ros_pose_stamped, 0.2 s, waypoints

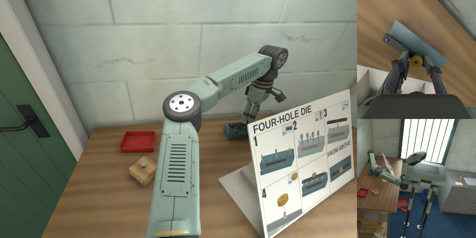R 772 -298 972, 0 0 -100, 69 -72 0, 37. Base. Camera 243 1 1353, 81 1 -59, 1 -100 0
pose: {position: {x: 0.7716, y: -0.2976, z: 0.9723}, orientation: {x: 0.929, y: 0.371, z: 0.001, w: 0.000}}
gripper: {position: 0.0370}
base: {forward: 0.0000, left: 0.0000, turn_left: 0.000}

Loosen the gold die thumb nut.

pose: {position: {x: 0.7722, y: -0.2978, z: 0.9719}, orientation: {x: 0.990, y: 0.144, z: 0.000, w: 0.000}}
gripper: {position: 0.0381}
base: {forward: 0.0007, left: -0.0005, turn_left: 0.001}
